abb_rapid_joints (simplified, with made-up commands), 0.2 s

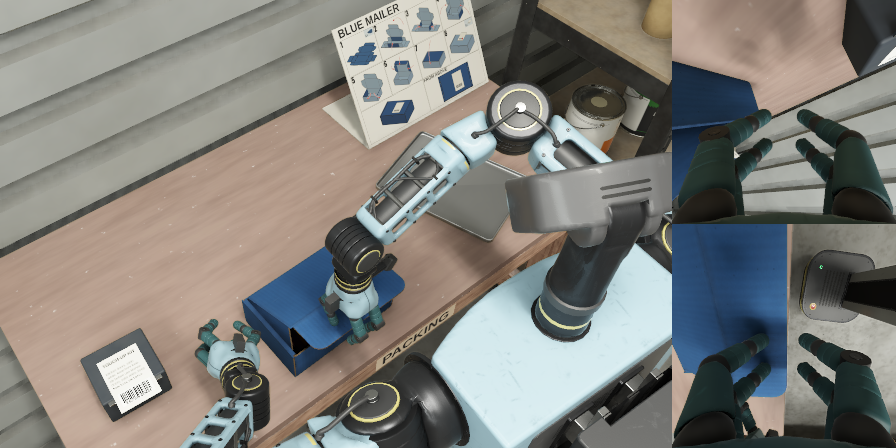R joints 109 -5 -113 96 107 -64 -93, 344 94 166, 1 0 -100, -99 -12 -1, 30, tips 19 -23 131, 19 23 131, -19 23 131, -19 -23 131. L joints 63 86 -106 129 -22 -34 -12, 467 283 124, 84 -18 -51, 39 85 34, 26, tips 19 21 131, 19 -21 131, -19 -21 131, -19 21 131. Torso joints 746. Base. Camera -154 451 1193, 53 -34 -78, -55 -84 0
T_ROB_R: MoveAbsJ [108.6,-4.9,-113.2,96.3,107.1,-64.4,-93.4], v10, fine, tool0;
T_ROB_R: g_MoveTo 29.7;
T_ROB_R: Set_thumb [18.6,-23.0,131.1];
T_ROB_R: Set_index [18.6,22.9,131.0];
T_ROB_R: Set_middle [-18.6,23.0,131.3];
T_ROB_R: Set_ring [-18.6,-23.1,130.9];
T_ROB_L: MoveAbsJ [62.8,86.3,-106.5,129.3,-22.5,-34.4,-12.1], v10, fine, tool0;
T_ROB_L: g_MoveTo 25.6;
T_ROB_L: Set_thumb [18.8,21.0,131.2];
T_ROB_L: Set_index [18.6,-20.9,130.9];
T_ROB_L: Set_middle [-18.6,-21.0,131.0];
T_ROB_L: Set_ring [-18.6,21.5,131.4];
Set_torso [746.0];
Set_base [0.0,0.0,0.0];

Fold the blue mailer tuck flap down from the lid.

T_ROB_R: MoveAbsJ [106.5,-6.3,-115.5,97.1,104.3,-61.6,-90.9], v150, fine, tool0;
T_ROB_R: Set_thumb [18.5,-23.4,131.3];
T_ROB_R: Set_index [18.6,23.3,131.1];
T_ROB_R: Set_middle [-18.6,23.4,131.3];
T_ROB_R: Set_ring [-18.6,-22.9,131.0];
T_ROB_L: MoveAbsJ [71.7,83.6,-105.5,124.0,14.1,-28.1,-48.4], v200, fine, tool0;
T_ROB_L: g_MoveTo 25.5;
T_ROB_L: Set_index [18.6,-21.3,130.9];
T_ROB_L: Set_middle [-18.6,-21.2,131.1];
T_ROB_L: Set_ring [-18.6,21.8,131.5];
